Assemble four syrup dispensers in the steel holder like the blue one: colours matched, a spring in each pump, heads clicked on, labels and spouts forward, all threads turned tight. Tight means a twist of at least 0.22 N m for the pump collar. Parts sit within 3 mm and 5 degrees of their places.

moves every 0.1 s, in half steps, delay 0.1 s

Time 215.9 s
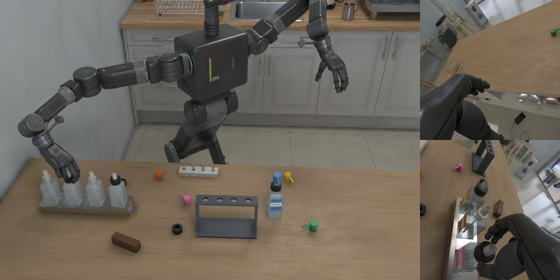C535 R368748548501600500585499448041t515519624i524575625m506574625r490540566l479539560e378694627 L615708637500600500444500583096t515512623i521394624m504394625r487393622l472396602e614646735

hold
hold
R503500497
R504500499
hold
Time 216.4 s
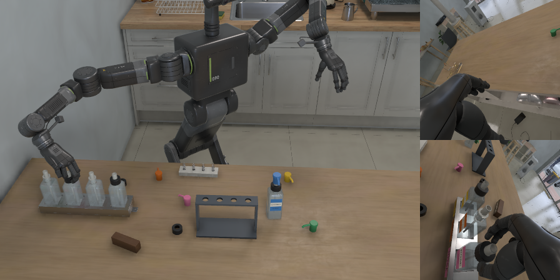C535 R368749548500600500585500448041t515519624i524575625m506574625r490540566l479539560e378694627 L615708637500600500444500583096t515512623i521394624m504394625r487393622l472396602e614646735

hold
hold
Rt500503500i500497500m501498500
R504498499500502500500t500505500i500495500m501496500
Rt500505500i500495500
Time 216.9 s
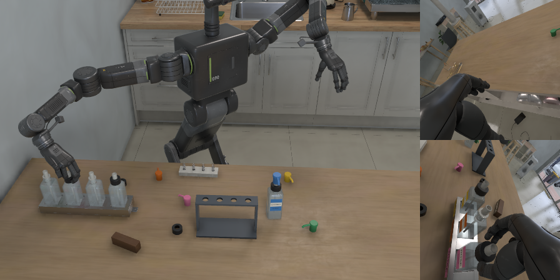C535 R368749548500600500585500447038t515520624i524573625m506573625r490540566l479539560e378694627 L615708637500600500444500583096t515512623i521394624m504394625r487393622l472396602e614646735

Rt500505500i500495500m500496500
R502498499501502502500t500499500i500495500m500496500
Ri500500499m500496501
R502498499500502500500i500501500m500495501
R504498501500508500500t500502500i500499500m499500500
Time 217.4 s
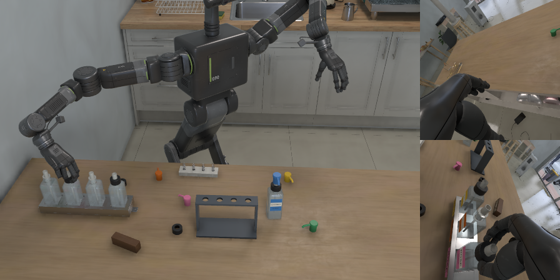C535 R368749548500600500584500446033t515520625i524569625m507568626r490540566l479539560e377694627 L615708637500600500444500583096t515512623i521394624m504394625r487393622l472396602e614646735

R503498501500540500500t501517497i499491499m499495497r500500499l500501498
R502498499501574502500t502526493i498487497m499491495r500500497l500500497
R501496502501592502500t503526492i498487496m500489495l501500497
R503496501498592501500t504528491i498485495m500488495r500500497l501500497
R502496499498586501500t504531489i498483494m500486494r500500497
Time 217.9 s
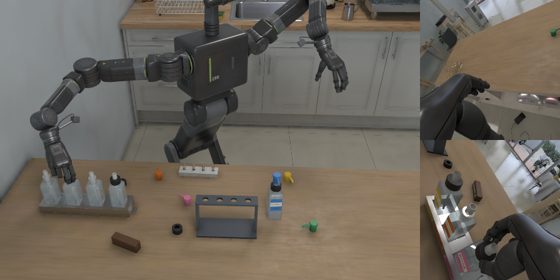C535 R368749549500600501537501407028t514524624i524568625m506567625r490540563l479539556e375688644 L615708637500600500444500583096t515512623i521394624m504394625r487393622l472396602e614646735

R501496497500578500500t505534487i497481494m499484494l500500498
R501496497500570500500t505531489i497483495m499486494r500500497l500500498
R501496497498560501500t505527491i497485495m500488495l500500498
R504498499498556501500r500501497l500501498
R504498501500554500500l500501498
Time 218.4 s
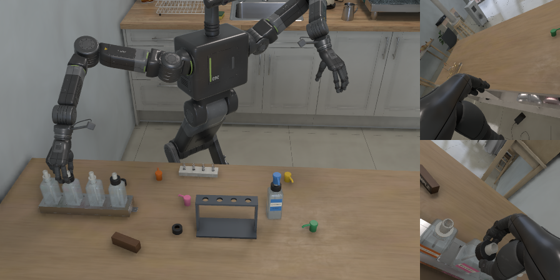C535 R368749549500600500477500403028t515524624i524568625m506567625r490540559l479540553e379666643 L615708637500600500444500583096t515512623i521394624m504394625r487393622l472396602e614646735

R504498501500552500500e515466476
R502498499500550500500r499501499l500501499
R501496497500548500500
R499496498498548501500
R502496499498548501500r500501499l500501499
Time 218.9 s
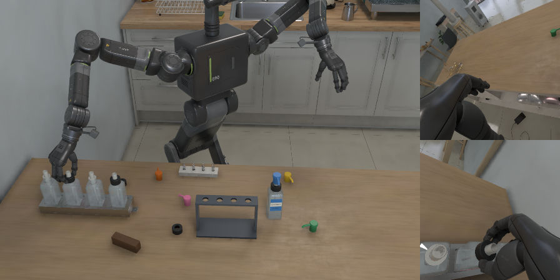C535 R368749549500600500437500423028t515524624i524568625m506567625r490541557l478541552e381662637 L615708637500600500444500583096t515512623i521394624m504394625r487393622l472396602e614646735

R504498501500548500500
R502498499500548500500
R502498499500548500500
R502498499500548500500
R502498499501548502500
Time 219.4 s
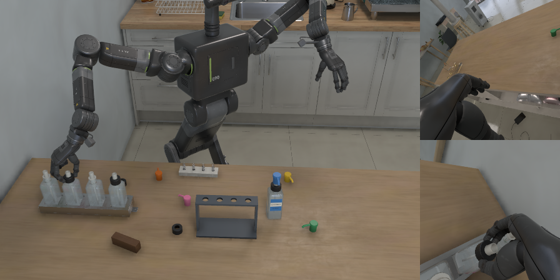C535 R368749549501600499410500457028t515524624i524568625m506567625r490542556l478542551e381665631 L615708637500600500444500583096t515512623i521394624m504394625r487393622l472396602e614646735

R503498501501548502500
R504498501500546500500
R504498499500546500500
R504498499500548500500
R504498499501546502500t505530490i497483495m499487495r500501499
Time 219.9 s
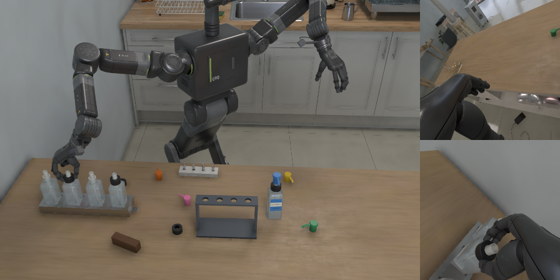C535 R368749549500600499400500500028t513524624i524567625m506567625r490542556l478542551e382670622 L615708637500600500444500583096t515512623i521394624m504394625r487393622l472396602e614646735

R504498501503546501500t507534487i497481494m499484494
R504498501502548499500t509537485i497480493m499482493
R503498501500548500500t510538485i497479493m500482492
R504498501500538500500t512537485
R504498501500526500500t514538484
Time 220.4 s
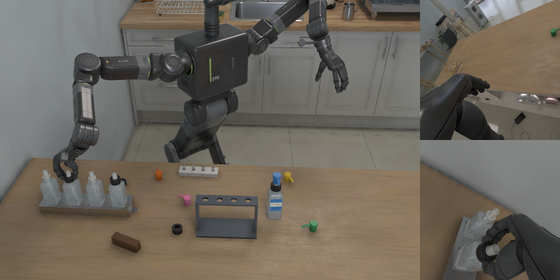C535 R368749549500600500408500539027t507525624i525565625m507567625r490543556l478542551e384676614 L615708637500600500444500583096t515512623i521394624m504394625r487393622l472396602e614646735

R504498501500520500500
R504498501500518500500t517538484i496482493m498481491
R502498499500500500500
Rt519538484i496481493m497480491
R503496501
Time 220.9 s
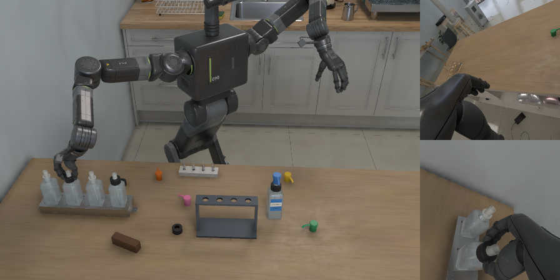C535 R368749549500600500411500545027t507525623i524566625m508568625r490543556l478542551e384677612 L615708637500600500444500583096t515512623i521394624m504394625r487393622l472396602e614646735

Rt519538484
hold
Rt520539483
R504496501500504500500
R505496502500508500500
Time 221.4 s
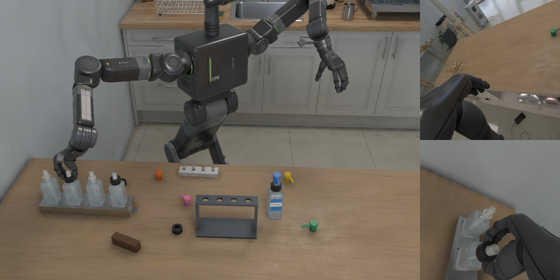C535 R368749549500600500410500544027t509525624i525566625m506567625r490543556l478542551e384677613 L615708637500600500444500583096t515512623i521394624m504394625r487393622l472396602e614646735

R505496502500508500500t520539482i496480492
hold
hold
Rt514526491i497486495m500487495
Rt503506499i499496499m500497499
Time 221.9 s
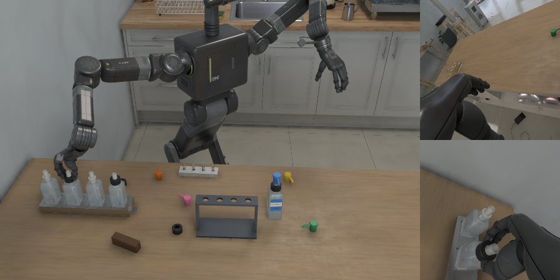C535 R368749549500600500411500546028t511524624i524567625m506568625r490543556l478542551e384677613 L615708637500600500444500583096t515512623i521394624m504394625r487393622l472396602e614646735

Rt499499500i500501500m500501500
Rt500499500i500501500m499501500
Rt501499500i500502500m500502500
Rt501498500i500502500m500502500
Rt502493500i500507500m500507500r500499502l500499501
Rt503489500i499511500m500512500r500498506l501497503
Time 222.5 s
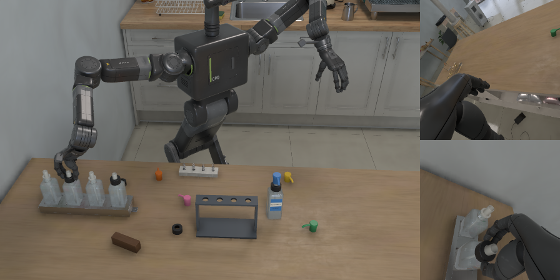C535 R369749549500600500412500547034t510521624i525570625m506571625r490543556l478542551e384677612 L615708637500600500444500583096t515512623i521394624m504394625r487393622l472396602e614646735

Rt504490500i499512500m500512500r500499504l500499504
Rt503494500i499507500m500506500r500499503l500499503
Rt502498500r500499505l501499505
hold
R502496499r500500504l501500504
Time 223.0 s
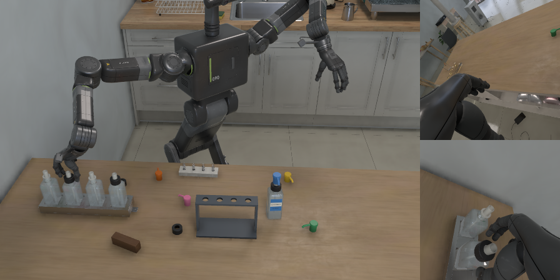C535 R368749549500600500412500547057t514511624i524582625m506582625r490540562l478539555e384677612 L615708637500600500444500583096t515512623i521394624m504394625r487393622l472396602e614646735

hold
R502488499r500500501
R504466501t500501500
R510448505
R525444516
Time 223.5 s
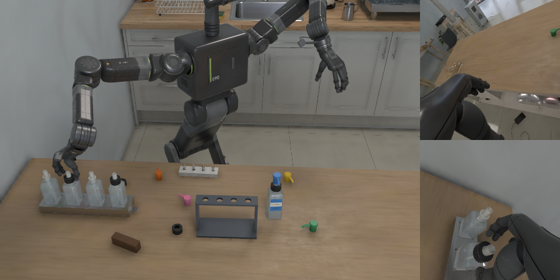C535 R368746549500600500412500548056t515511624i524582625m506582625r490540566l479539559e384677613 L615708637500600500444500583096t515512623i521394624m504394625r487393622l472396602e614646735

R544452529
R567474544e496470525
R584496555e504454522
R587512558e507460512
R578522550
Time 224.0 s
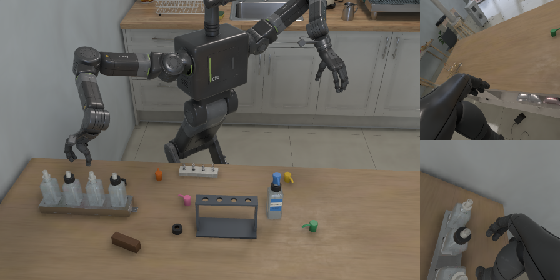C535 R381737558500600499412500547056t515511624i524582625m506582625r490540566l479539559e383669619 L615708637500600500444500583096t515512623i521394624m504394625r487393622l472396602e614646735

R552532532
R530534517
R511520507
hold
hold
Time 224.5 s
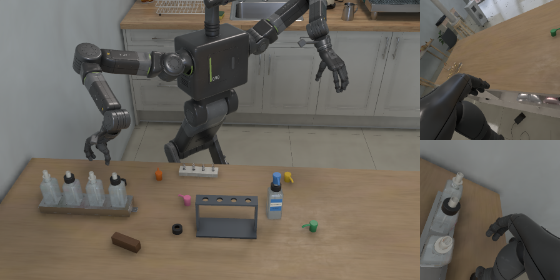C535 R393744566500600499412500548056t515511624i524582625m506582625r490540566l479539559e384667619 L615708637500600500444500583096t515512623i521394624m504394625r487393622l472396602e614646735

hold
hold
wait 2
R504496499
hold
hold
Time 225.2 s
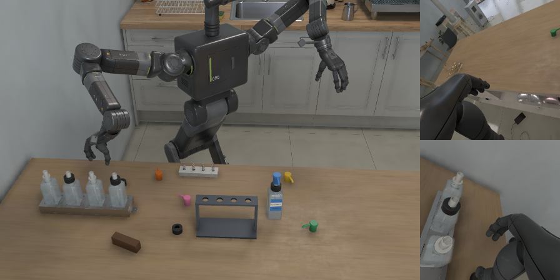C535 R393744566500600500412500548056t515511624i524582625m506582625r490540566l479539559e384667619 L615708637500600500444500583096t515512623i521394624m504394625r487393622l472396602e614646735

hold
B500500495
B499499484
B499498470
B499497456
B498496445
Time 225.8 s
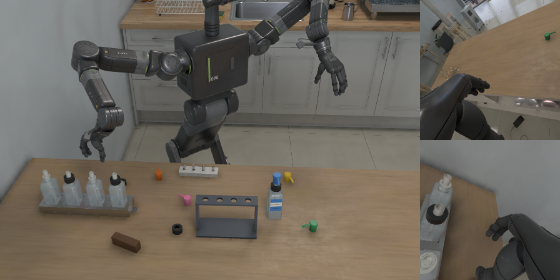C535 R386744573500600500415500553056t515511624i524582625m506582625r490540566l479539559e381667624 L612708630500600500449500586096t515512623i521394624m504394625r487393622l472396602e616646730

B497496437
B497496432
B497496428
B497495428
B498495431
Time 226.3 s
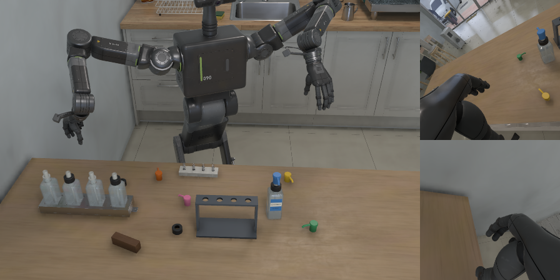C535 R357744610500600500433500574056t515511624i524582625m506582625r490540566l479539559e366667663 L590708602500600500475500597096t515512623i521394624m504394625r487393622l472396602e621646694

B498496437
B498497446
B498498458
B499498471
B500499486
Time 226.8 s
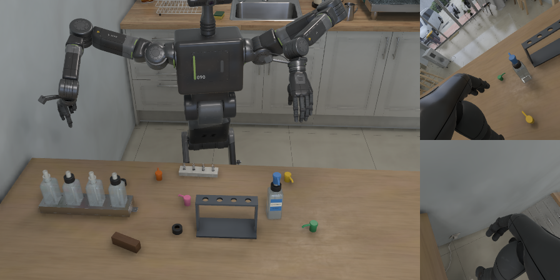C535 R344744637500600499448500585056t515511624i524582625m506582625r490540566l479539559e363667686 L572708587500600500492500600096t515512623i521394624m504394625r487393622l472396602e620646674

R501498497
hold
hold
hold
hold
R508476493500494500500
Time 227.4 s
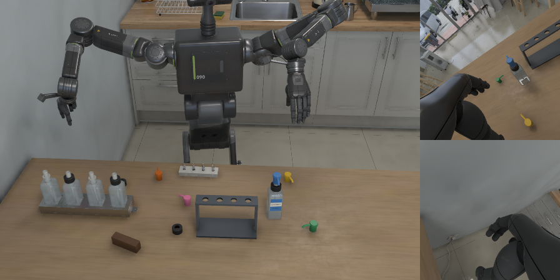C535 R344744638500600500449500586056t515511624i524582625m506582625r490540566l479539559e363667689 L571708586500600500494500600096t515512623i521394624m504394625r487393622l472396602e619646671

R517458483500488500500e505482502
R533460469500476500500e507474489
R548478455500464500500e506476475
R564508441500452500500e496502461
R571534432500446500500e484540455
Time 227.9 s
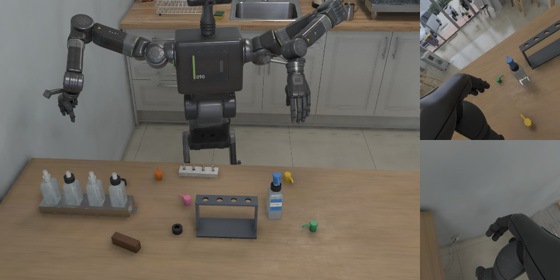C535 R350737632500600499435501576056t515511624i524582625m506582625r490540566l479539559e364663687 L571708586500600500494500600096t515512623i521394624m504394625r487393622l472396602e619646671

R580550422500438500500
R584554416500432500500
R588556415500430500500
R588556415500430500500
R590556414500430500500
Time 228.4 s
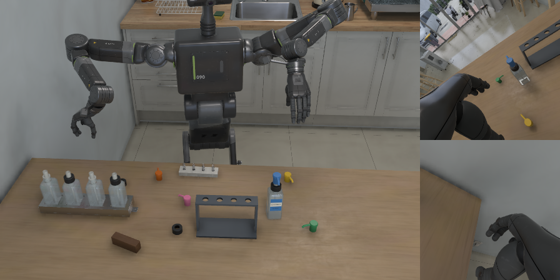C535 R373751610500600500402500521056t515511624i524582625m506582625r490540566l479539559e359689668 L571708586500600500494500600096t515512623i521394624m504394625r487393622l472396602e619646671

R589554417500432500500e519618440
R589554417500432500500e524598444
R585554418498432501500
R577550425497438499500
R565542438499448498500
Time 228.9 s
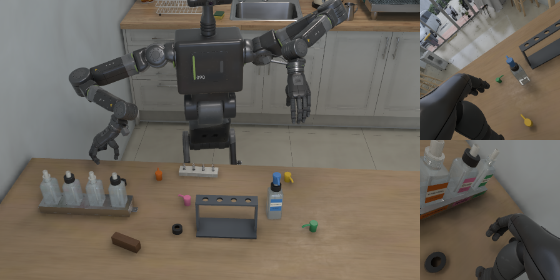C535 R394764590500600501406500465056t515511624i524582625m506582625r490540566l479539559e364712656 L571708586500600500494500600096t515512623i521394624m504394625r487393622l472396602e619646671

R543538459500466500500
R522536477498480501500
R507522491
R502508499
hold
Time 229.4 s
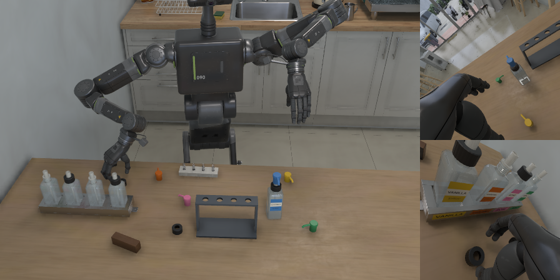C535 R405774580500600500420500440056t515511624i524582625m506582625r490540566l479539559e368720651 L571708586500600500494500600096t515512623i521394624m504394625r487393622l472396602e619646671

hold
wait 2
R498500501
R499500503
hold
hold
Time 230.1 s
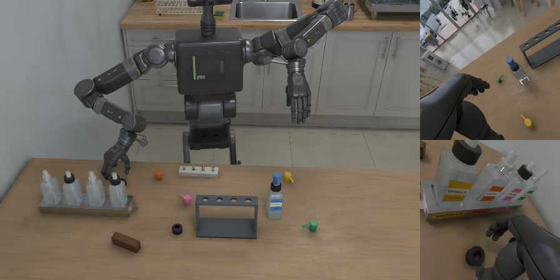C535 R404774580500600500420500440056t515511624i524582625m506582625r490540566l479539559e368720651 L571708586500600500494500600096t515512623i521394624m504394625r487393622l472396602e619646671

R500498500
hold
R502500499t500505500i500495500m500495500
R504502501
R508508499t500505500i500495500m500495500
R509514501t500504500i500495500m500495500
R506520500t500504500i500495500m500495500
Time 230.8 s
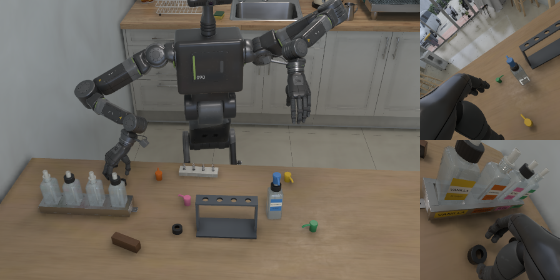C535 R406775580500600500420500440046t515516624i523577625m506577625r490540566l479539559e369721651 L571708586500600500494500600096t515512623i521394624m504394625r487393622l472396602e619646671

R503526501i500495500m500495500
R500528500t500503500i500495500m500495500
R500522500t500503500i500495500m500495500
R500514500t500503500i500495500m500495500
Rt500504500i500495500m500495500
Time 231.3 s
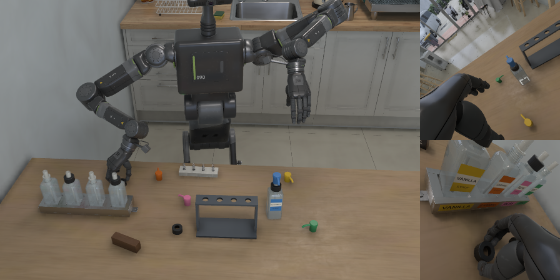C535 R406782580500600500420500440033t515521624i524569625m506569625r490540566l479539559e370724651 L571708586500600500494500600096t515512623i521394624m504394625r487393622l472396602e619646671

Rt500501500i500499500m501500500
Rt501507499i500498499m500498499r500500499l500500499
R500500500t501514497i499495498m500495498r500500497l500500497
Rt501518496i499492498m499493497
Rt501516496r500500497
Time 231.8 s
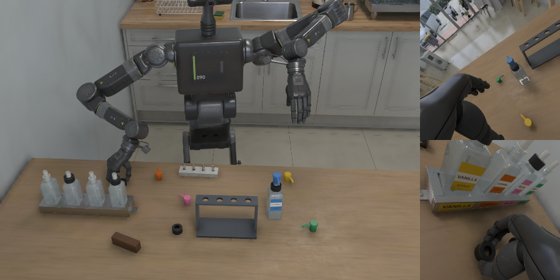C535 R406782580500600500420500440030t515522624i524568625m506568625r490540563l479539557e370724651 L571708586500600500494500600096t515512623i521394624m504394625r487393622l472396602e619646671

R499488498t501516496i499491498m500492497r500500497l501501498
R494466496l501501498
R479442490503502501500t501516497r500500497l501501498
R461424480503504503500r500500497l500500498
R447412470503504503500
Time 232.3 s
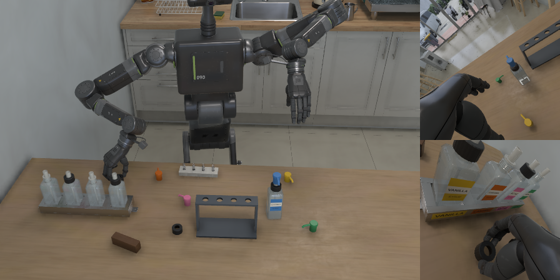C535 R403774579499600501419500441030t515522624i524567625m506567625r490540560l479540554e369722651 L571708586500600500494500600096t515512623i521394624m504394625r487393622l472396602e619646671

R440404469504506505500r500501498l500500498e487454492
R435404468504506505500
R434408464504506505500
R426418461506506506500r499501499l500501499
R416430456506506506500
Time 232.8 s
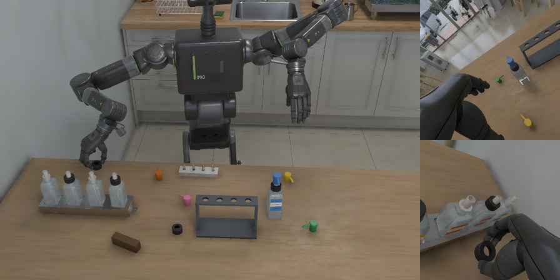C535 R386750570495600504416498445030t515523624i524567625m506567625r491541557l479540552e366711649 L571708586500600500494500600096t515512623i521394624m504394625r487393622l472396602e619646671

R410442452506508506500
R403446450505508507500r500501499l500501499
R406452451505508507500
R408452451505508507500
R420464457505508507500
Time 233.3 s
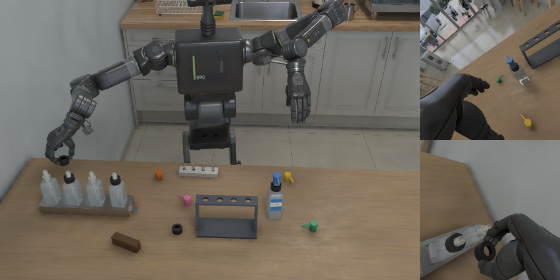C535 R358734556491599512412498452030t515523624i524567625m506567625r490542556l478542551e370708638 L571708586500600500494500600096t515512623i521394624m504394625r487393622l472396602e619646671

R435482466503506508500
R455506476502504506500
R474522486
R487524494
R496512499499500503500
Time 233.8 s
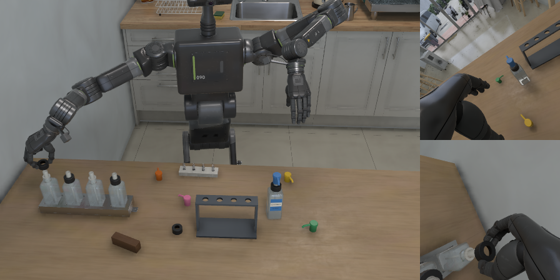C535 R347735550489598515411497455030t515523624i524567625m506567625r490542556l478542551e374707632 L571708585500600500494500600096t515512623i521394624m504394625r487393622l472396602e619646671

hold
hold
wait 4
R503496501
Rt502517496m500492498r500501500
hold
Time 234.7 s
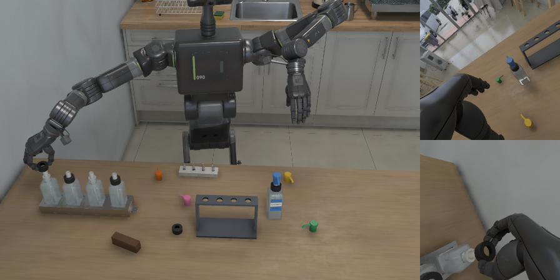C535 R347736550488598515411496455030t515523624i524567625m506567625r490542556l478542551e374708632 L571708585500600500494500600096t515512623i521394624m504394625r487393622l472396602e619646671

hold
R503510503
R505522502499500498500e495502510
R505526502
R503524501
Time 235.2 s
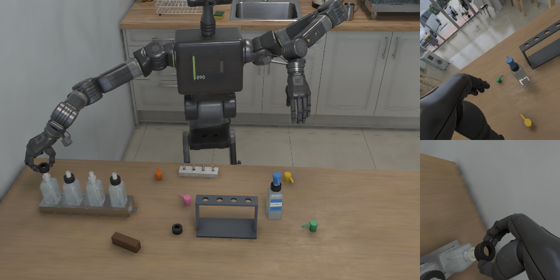C535 R347738550488598514411496454030t515523624i524568625m507567625r490543556l478542551e373708633 L571708585500600500494500600096t515512623i521394624m504394625r487393622l472396602e619646671

R503518501
R501508502498498501500
R499500503
R496500508497498497500
R496502508489490487500
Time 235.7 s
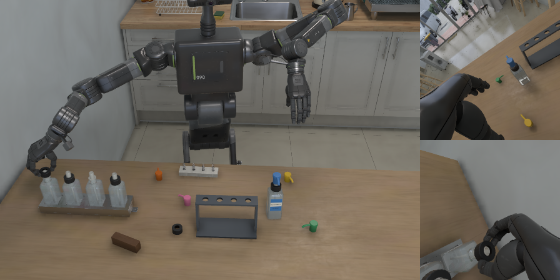C535 R347743551488598513411496454030t515523624i524568625m507567625r490543556l478542551e373709634 L571708585500600500494500600096t515512623i521394624m504394625r487393622l472396602e619646671

R496504506479474478500
R499502503482450479500
R503500501489430487500
R504500501495416493500
R504502499497410497500
